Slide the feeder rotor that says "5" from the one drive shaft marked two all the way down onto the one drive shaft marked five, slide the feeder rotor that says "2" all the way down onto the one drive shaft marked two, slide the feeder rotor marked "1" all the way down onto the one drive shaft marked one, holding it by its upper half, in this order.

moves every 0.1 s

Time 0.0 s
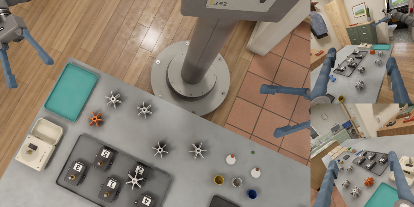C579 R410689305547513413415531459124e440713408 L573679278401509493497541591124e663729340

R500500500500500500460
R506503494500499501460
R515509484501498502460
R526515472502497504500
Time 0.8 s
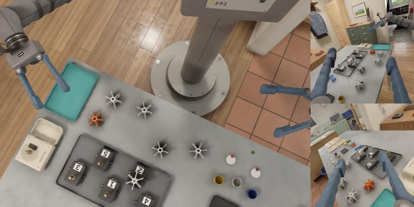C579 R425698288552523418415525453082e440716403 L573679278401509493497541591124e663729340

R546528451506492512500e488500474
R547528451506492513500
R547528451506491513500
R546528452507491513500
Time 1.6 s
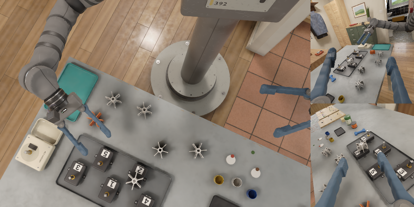C579 R455717256556550434421509439075e429711380 L573679278401509493497541591124e663729340

R545528451506492513500
R544528451505493512500e502495439
R544528451505493511500e510499437
R542526454504494510500e516502441
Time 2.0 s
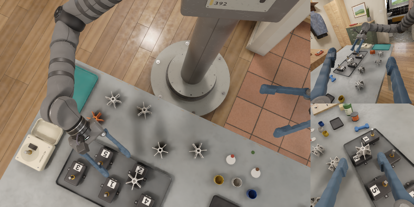C579 R468725242555559442426504433075e428709360 L573679278401509493497541591124e663729340

R538523459504495508500
R530517468503497506500
R521512477
R513508485
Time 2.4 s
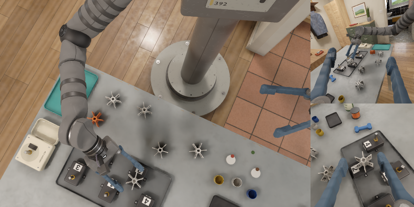C579 R479732230553566447429501430075e433710345 L573679278401509493497541591124e663729340

R508505491500500501500
hold
hold
hold
R500502499
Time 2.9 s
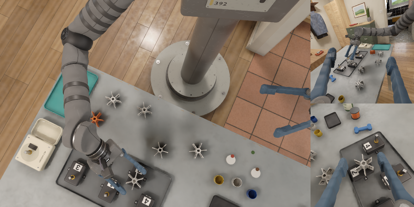C579 R481732228553566447429500430075e435710343 L573679278401509493497541591124e663729340

R502509498
R504517496
R506524494
R507526493
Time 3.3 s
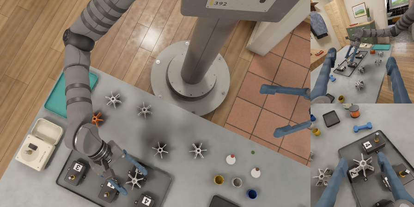C579 R482737227553566447429500430075e437712343 L573679278401509493497541591124e663729340

R506524494
R505519495
R503512497
R501506499
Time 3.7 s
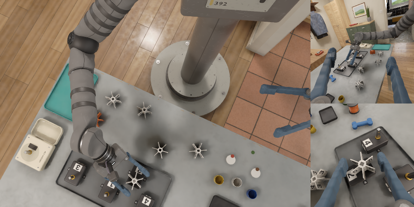C579 R483743225553566447429500430075e439714342 L573679278401509493497541591124e663729340

hold
R500501500500500500465
hold
hold
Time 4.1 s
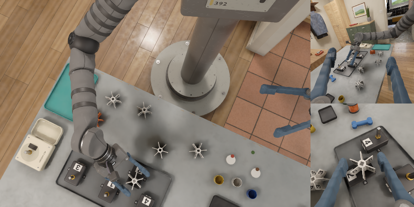C579 R483744225553566447429500430073e439714342 L573679278401509493497541591124e663729340

hold
hold
hold
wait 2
R500494500
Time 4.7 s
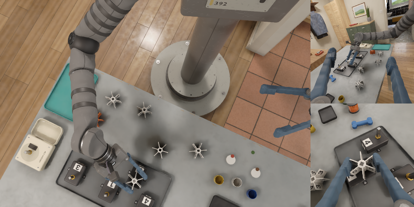C579 R484744225553566447429500430051e439714342 L573679278401509493497541591124e663729340

R500489500e499499499
R500481500e498496497
R500477500
R500475500
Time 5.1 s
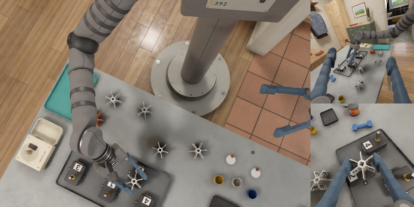C579 R484739225553566447429500430051e439713341 L573679278401509493497541591124e663729340

R499475501
R494476503500501500500
R487477505500503500500
R475483510500508500500
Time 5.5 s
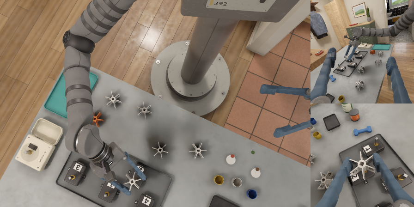C579 R482731226552566446428500431051e436710341 L573679278401509493497541591124e663729340

R465491514500514500500
R459497517500519500500e489505536
R456499518499522500500
R456501518500523500500
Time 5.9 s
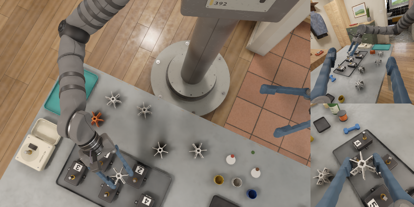C579 R470729231541566437416500445051e432711351 L573679278401509493497541591124e663729340

R456502518500523500500
R459504517500520500500
R463506515500516500500
R472507511500511501500
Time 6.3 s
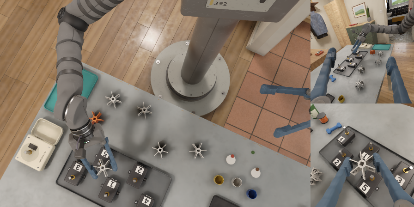C579 R458730236527566430407500464051e430712362 L573679278401509493497541591124e663729340

R481507508e502504513
R490506504e503504507
R495504502e502503504
R497503501
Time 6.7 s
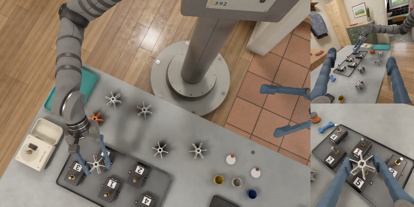C579 R452732239522566428404499471051e431713365 L573679278401509493497541591124e663729340

hold
hold
R500500500
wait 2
R501505500
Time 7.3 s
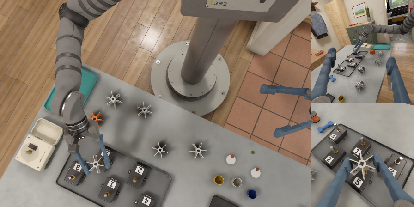C579 R451732239522566428404499471051e431713365 L573679278401509493497541591124e663729340

R501510501
R501512501500501500500
R500510501
R500506500
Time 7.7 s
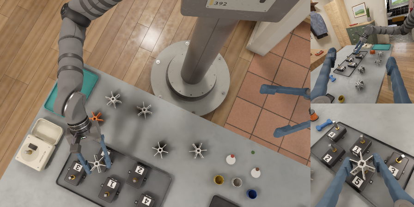C579 R451736239521566428404499471051e432714366 L573679278401509493497541591124e663729340

R500504500
R500503500
R499503500
R500504500
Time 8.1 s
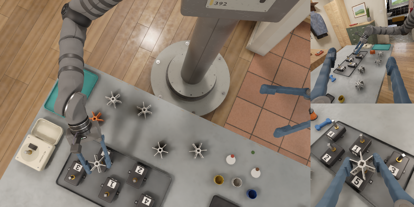C579 R451737239521566428404499471051e432715366 L573679278401509493497541591124e663729340

hold
hold
R500501500
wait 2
R500507500
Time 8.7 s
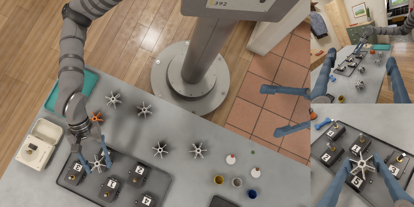C579 R451738239521566428404499471051e432715367 L573679278401509493497541591124e663729340

R500513500
R500517500
R500517500
R500514500
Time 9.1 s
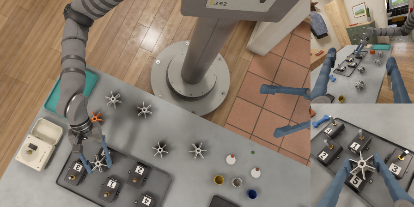C579 R451741239521566428404499471051e434716367 L573679278401509493497541591124e663729340

R500509500500500500524
hold
R500502500
hold
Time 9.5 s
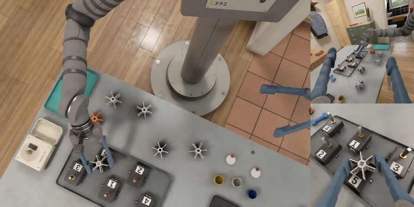C579 R451744239521566428404499471072e435717368 L573679278401509493497541591124e663729340

hold
R500500500
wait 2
R499488505
R498476513
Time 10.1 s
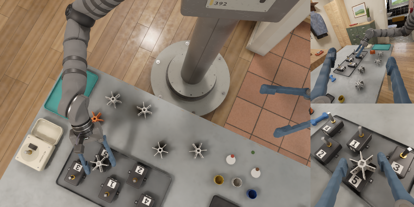C579 R451744239521566428404500471075e434717368 L573679278401509493497541591124e663729340

R499468527500497500500e484485521
R502469542501494500500e483482533
R505474554501490500500e484480544
R509481562501486500500e487480552
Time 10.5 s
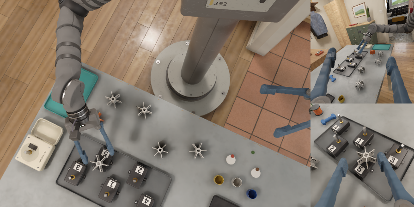C579 R451734251524566429406499467075e429712377 L573679278401509493497541591124e663729340

R511488566501484500500e492481555
R512492568501483500500e498482556
R512496569501482500500e503484556
R511500569502482500500e507485555
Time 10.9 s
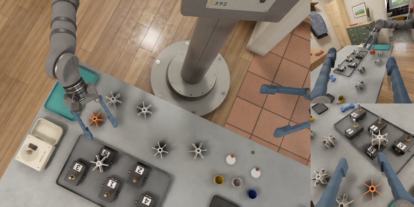C579 R455731272536567435413499451075e428706396 L573679278401509493497541591124e663729340

R510507568502483500500
R510514565502484500500
R508520555501487500500
R506524543501490499500
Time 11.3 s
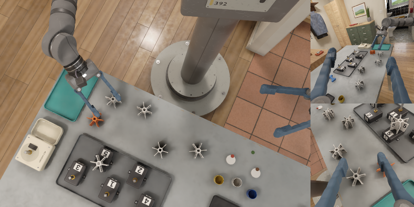C579 R458734293546568443423499437075e433703412 L573679278401509493497541591124e663729340

R504521528
R502517517
R501511509
R501507505500499500500
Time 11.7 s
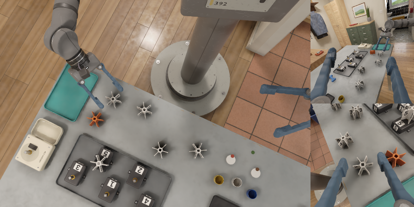C579 R459740300550568446426500433075e436702418 L573679278401509493497541591124e663729340

hold
hold
hold
hold
R502509498
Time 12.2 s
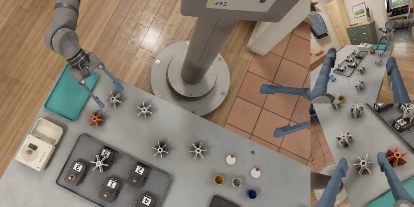C579 R460741301550568446426500432075e437702419 L573679278401509493497541591124e663729340

R504518496501500501500
R505526494
R506527494
R505525495
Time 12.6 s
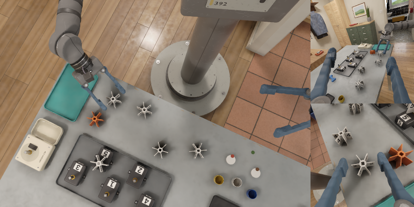C579 R461747299549569447427500432075e437704417 L573679278401509493497541591124e663729340

R504519496
R503512497
hold
hold
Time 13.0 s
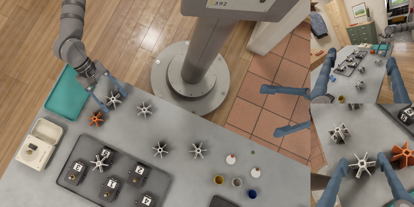C579 R462752298549569447427500432075e438706416 L573679278401509493497541591124e663729340

R500501500500500500465
hold
hold
hold
hold
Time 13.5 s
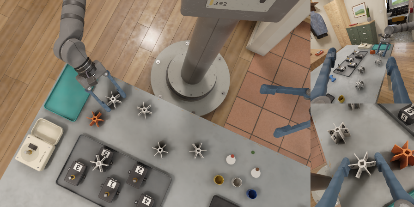C579 R462753298549569447427500432062e438706416 L573679278401509493497541591124e663729340

hold
hold
hold
R500485500
R500471497e494495498
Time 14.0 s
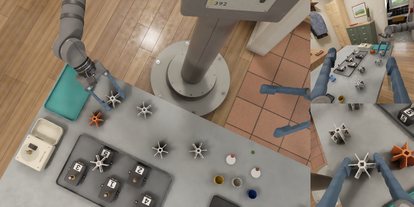C579 R462750298549569446426500432055e438706416 L573679278401509493497541591124e663729340

R504459485500502500500
R508456471500504500500
R513459455500507500500
R515464445499509500500
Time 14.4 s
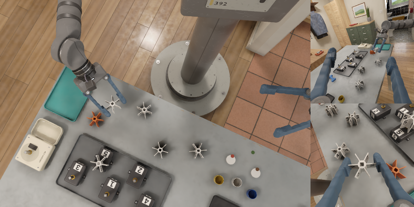C579 R465737288546569445423500436055e433705409 L573679278401509493497541591124e663729340

R517471437499511499500
R518478434499512499500e488511434
R519485431499513499500e495515431
R519490430498513500500e503517429
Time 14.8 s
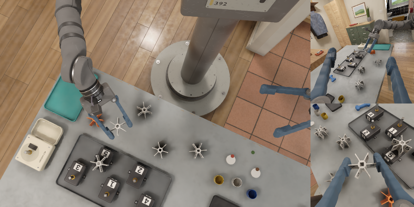C579 R470730267540569439416501446055e427708388 L573679278401509493497541591124e663729340

R519494429498513500500e510519429
R520497429498513500500e517520429
R520500429499513500500e524519429
R520502430499512500500e529517431
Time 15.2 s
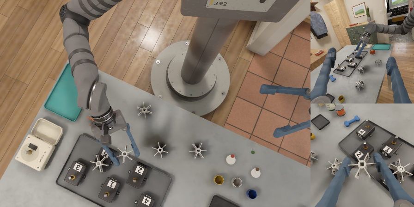C579 R476730244530568433409500459055e431713365 L573679278401509493497541591124e663729340

R519504436499510500500e530514439
R517506446499508500500e529511450
R513507460e523508465
R509507473
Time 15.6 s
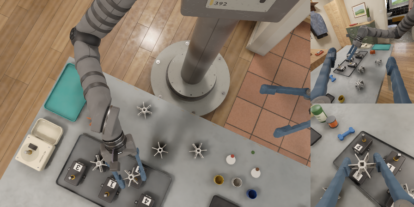C579 R481731227525568431406500467055e440717347 L573679278401509493497541591124e663729340

R505505484
R503504491e501498493
hold
hold
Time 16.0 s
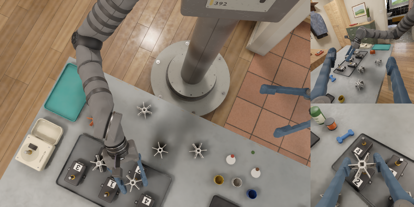C579 R482732224524567430406500467055e441717344 L573679278401509493497541591124e663729340

hold
hold
R501503501
R501506501500501500500
R501508501
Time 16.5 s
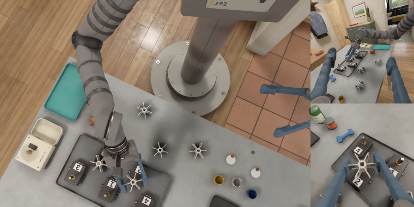C579 R482733224524567430405500467055e441717344 L573679278401509493497541591124e663729340

R501508500
R501507500
R500507500
R500506500
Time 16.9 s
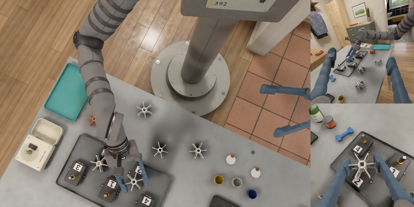C579 R482736224524567430405500468055e442718345 L573679278401509493497541591124e663729340

R500505500
R500503500
R500503500
R500503500
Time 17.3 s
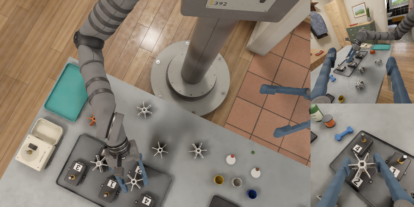C579 R482737224524567430405500468055e443719345 L573679278401509493497541591124e663729340

R500503500
hold
hold
hold
R500507500
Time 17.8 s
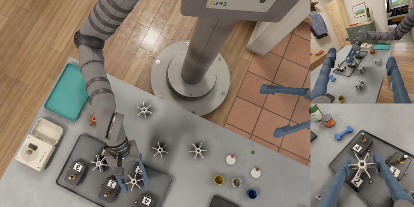C579 R482738224524567430405500468055e443719346 L573679278401509493497541591124e663729340

R500513500
R500517500
R500517500
R500513500
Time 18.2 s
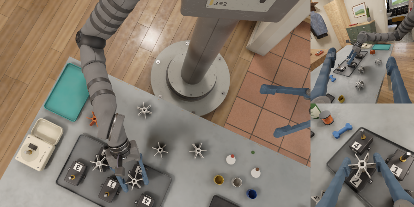C579 R482742224524567430405500468055e444721347 L573679278401509493497541591124e663729340

R500509500500500500520
hold
hold
hold
hold
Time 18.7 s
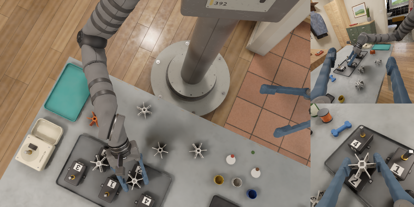C579 R482744224524567430405500468055e445721348 L573679278401509493497541591124e663729340

hold
hold
hold
hold
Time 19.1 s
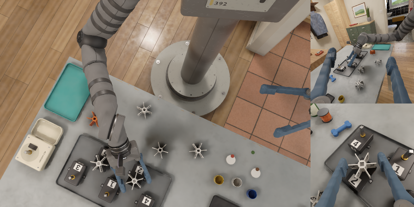C579 R482744224524567430405500468076e445721348 L573679278401509493497541591124e663729340

hold
R499488505
R499476511500499500500
R508466517500495500500
R522463521500490500500
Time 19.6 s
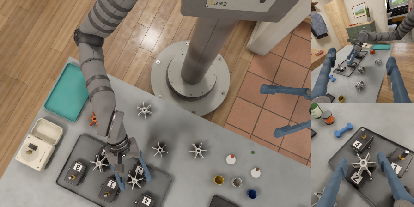C579 R483738227525567430406500467076e442719348 L573679278401509493497541591124e663729340

R539471524500484500500
R550481526500480500500e496495496
R554491526500478499500
R554495524500476499500
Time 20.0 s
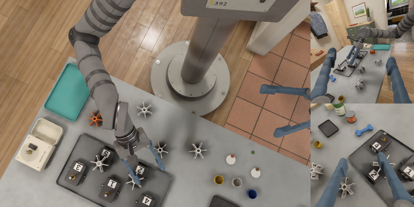C579 R497731235537567436414500449076e439716347 L573679278401509493497541591124e663729340

R553498524500476499500
R552499524500476499500
R552500524500476499500
R552500524500476499500
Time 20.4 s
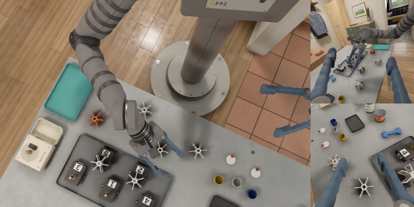C579 R514730242553567448430500428076e440716344 L573679278401509493497541591124e663729340

R554504525500477499500e512504485
R553508525500478499500e516507486
R547513522500481499500
R536517518500485499500
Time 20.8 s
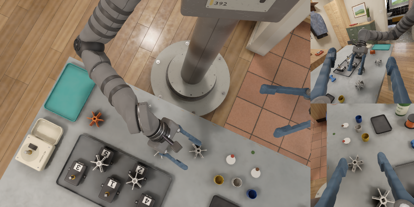C579 R531732250565566463450500414076e444717339 L573679278401509493497541591124e663729340

R524517512
R514515507500495500500
R507511503
R502507501
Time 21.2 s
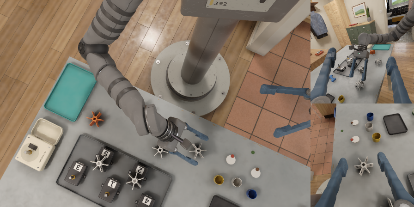C579 R537737253568566468457500410076e447719339 L573679278401509493497541591124e663729340

hold
R500501501
hold
hold
R500500500
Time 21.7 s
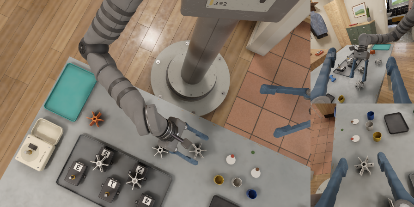C579 R537738253568566468457500410076e447719339 L573679278401509493497541591124e663729340

hold
R502505499
R504513498499500499500
R507521497
R508526496
